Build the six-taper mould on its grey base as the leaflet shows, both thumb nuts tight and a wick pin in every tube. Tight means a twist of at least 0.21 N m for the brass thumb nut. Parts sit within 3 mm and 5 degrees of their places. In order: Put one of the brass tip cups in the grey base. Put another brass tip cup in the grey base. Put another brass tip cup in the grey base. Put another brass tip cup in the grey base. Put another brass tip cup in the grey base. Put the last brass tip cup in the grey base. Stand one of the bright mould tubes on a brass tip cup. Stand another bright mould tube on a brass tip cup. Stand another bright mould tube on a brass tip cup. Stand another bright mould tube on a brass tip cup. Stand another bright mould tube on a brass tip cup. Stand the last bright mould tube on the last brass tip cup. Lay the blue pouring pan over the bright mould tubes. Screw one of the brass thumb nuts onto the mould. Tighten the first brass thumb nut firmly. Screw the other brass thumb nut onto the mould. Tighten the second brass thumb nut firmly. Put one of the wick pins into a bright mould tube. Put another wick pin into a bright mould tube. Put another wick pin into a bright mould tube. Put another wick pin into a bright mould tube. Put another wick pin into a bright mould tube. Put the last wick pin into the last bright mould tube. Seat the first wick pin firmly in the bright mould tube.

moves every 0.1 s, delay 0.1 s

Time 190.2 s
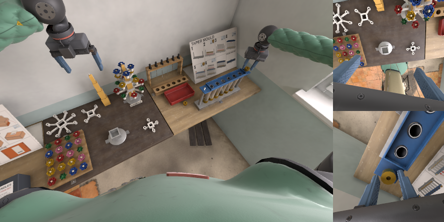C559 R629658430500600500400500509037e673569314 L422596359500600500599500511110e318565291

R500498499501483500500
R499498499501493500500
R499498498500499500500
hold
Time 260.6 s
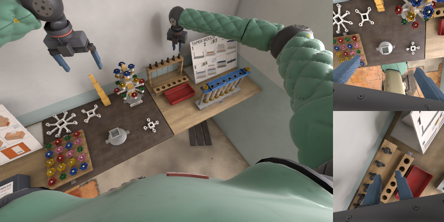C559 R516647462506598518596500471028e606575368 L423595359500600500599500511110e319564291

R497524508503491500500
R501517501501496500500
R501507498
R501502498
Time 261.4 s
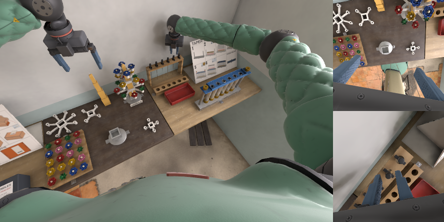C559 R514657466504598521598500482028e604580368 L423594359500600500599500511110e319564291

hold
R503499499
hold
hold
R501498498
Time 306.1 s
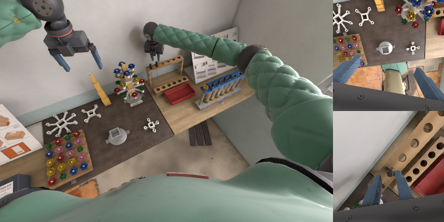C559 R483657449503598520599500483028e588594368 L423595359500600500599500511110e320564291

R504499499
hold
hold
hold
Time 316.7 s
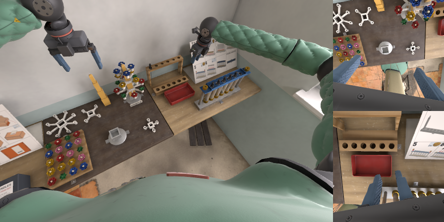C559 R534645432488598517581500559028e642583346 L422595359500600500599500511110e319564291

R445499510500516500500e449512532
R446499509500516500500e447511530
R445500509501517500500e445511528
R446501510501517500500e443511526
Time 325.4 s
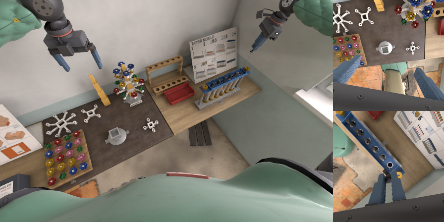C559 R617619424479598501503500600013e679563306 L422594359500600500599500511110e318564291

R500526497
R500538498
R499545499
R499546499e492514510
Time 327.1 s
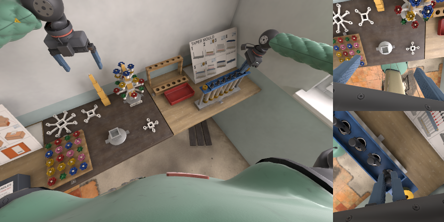C559 R617659424479598501503500600013e676575308 L422595359500600500599500511110e318564291

hold
hold
R499497499
R499491499
R499482498
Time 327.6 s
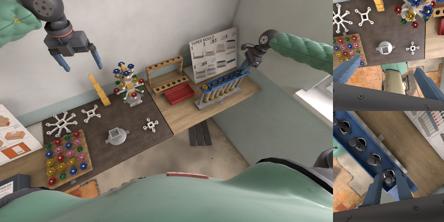C559 R617658423479598501503500600028e676575308 L422595359500600500599500511110e318564291

R496469497501500498500
R490461494500500497500
R478463487500500496500e498491507
R467471481500500496500e497493508
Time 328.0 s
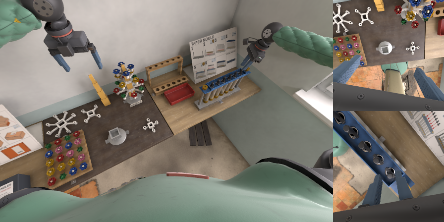C559 R613645421483598501503500600028e677570307 L422595359500600500599500511110e318564291

R458481477500500496500
R455489475499501496500
R452493474499501495500
R453494474500500495500
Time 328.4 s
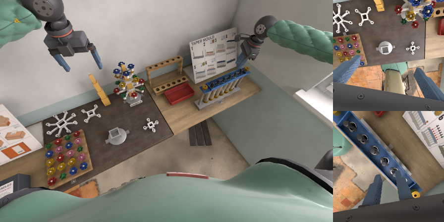C559 R598639413488599501504500600028e676570309 L422595360500600500599500511110e318564292

R453496474500500496500
R454499474500500496500e485508522
R455505476499500496500
R460512478499500496500
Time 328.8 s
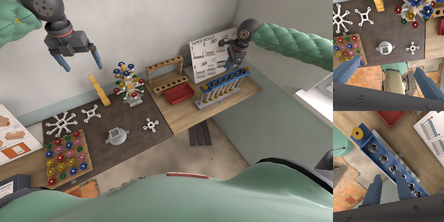C559 R578639403495600501504499600028e672572316 L422595360500600500599500511110e318564292

R472521484500500496500
R484526490500500497500
R494523496
R499514498
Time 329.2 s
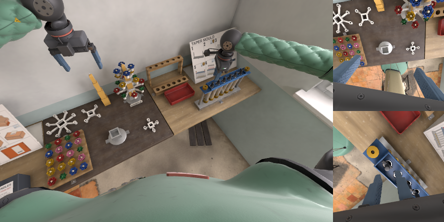C559 R568648397500600500504500600028e668578320 L422595360500600500599500511110e319564292

R501505499
hold
R500499499
hold
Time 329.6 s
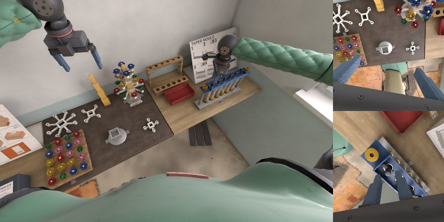C559 R568651397500600500504500600028e668579320 L422594359500600500599500511110e318564292

hold
hold
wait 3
R500503498
R501507498
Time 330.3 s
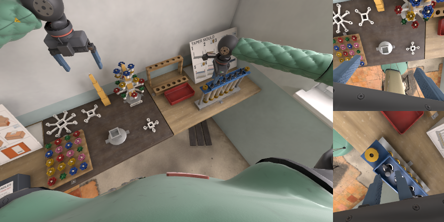C559 R568652397500600500504500600028e668579320 L422594359500600500599500511110e319564292

R501513498
R500515498
R499512498
R500507499
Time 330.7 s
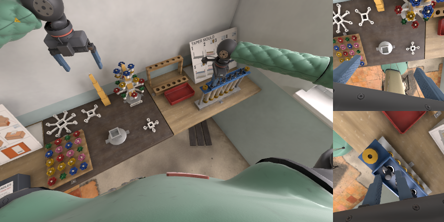C559 R568657397500600500504500600028e667581319 L422594359500600500599500511110e319564292

hold
hold
R500498498500500500472
hold
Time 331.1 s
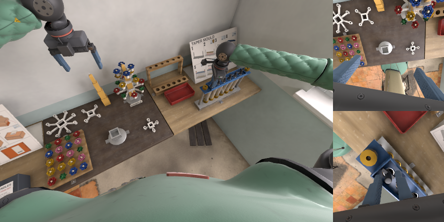C559 R569659397500600500504500600028e667581319 L422594359500600500599500511110e319564291

hold
hold
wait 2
R500497499
R500495499500502500500
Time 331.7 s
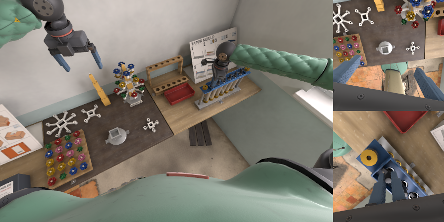C559 R569659397500600500504500600012e667581319 L422595359500600500599500511110e319564292

R499495500500505500500
R499497500500507500500
R499498500500507500500
R500499500501506500500
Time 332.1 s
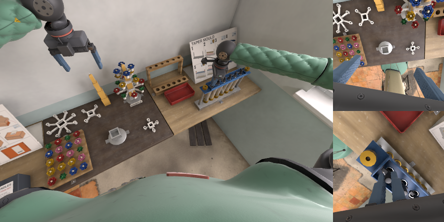C559 R568658397500600500511500599012e667582320 L422594359500600500599500511110e319564292

R500501499e495501506
R500503499
hold
hold
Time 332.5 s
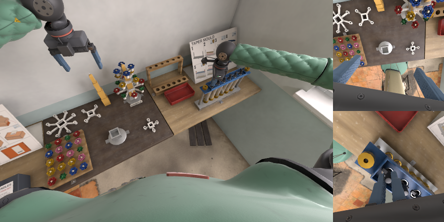C559 R568659398500600501515499599012e667581320 L422595359500600500599500511110e319564292

hold
R500499498500500500516
hold
hold
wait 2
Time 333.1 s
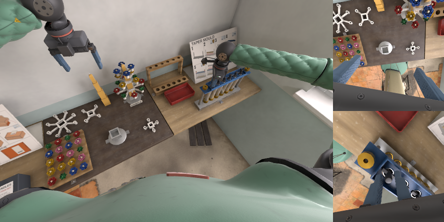C559 R568659397500600501515500599028e667581320 L422595359500600500599500511110e319564292

hold
R500495499
R499489499
R501477499
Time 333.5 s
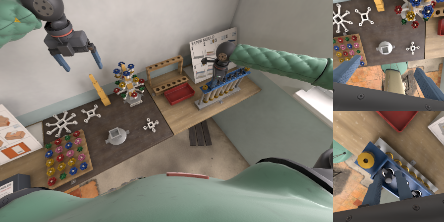C559 R568657397500600501515499599028e667581319 L422595359500600500599500511110e319564291

R503463499
R507454498500500500540
R511450497500500500540
R513454496500500500540
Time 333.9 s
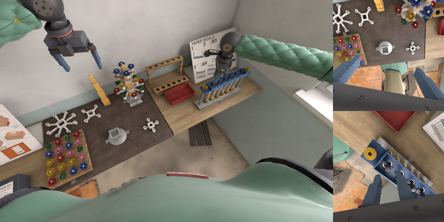C559 R572640397500600501515499599034e670575317 L422595359500600500599500511110e319564291

R512460497499500500536e504486499
R510469498e501488502
R505480499
R502489498
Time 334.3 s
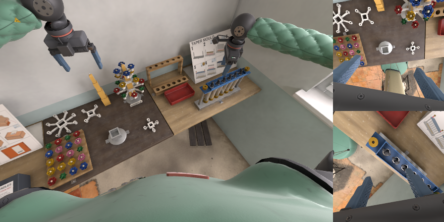C559 R575628397500600500515500599068e673569315 L422594360500600500599500511110e318564292

hold
hold
hold
hold
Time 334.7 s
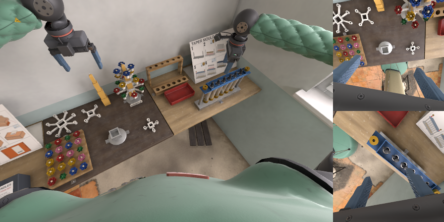C559 R576626396500600500515500599070e673568315 L422595359500600500599500511110e319564292

hold
hold
hold
hold
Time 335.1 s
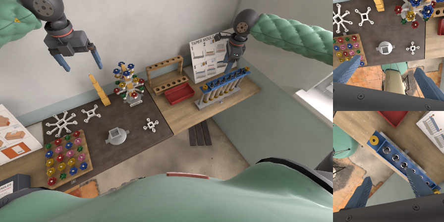C559 R576626396500600500515500599070e673568315 L422594360500600500599500511110e318564292

hold
hold
hold
hold
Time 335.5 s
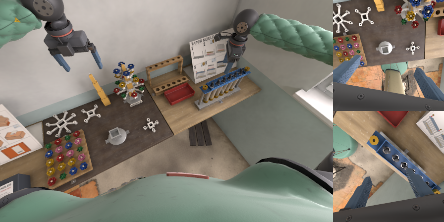C559 R576626396500600500515500599070e673568315 L422594360500600500599500511110e318564292

done
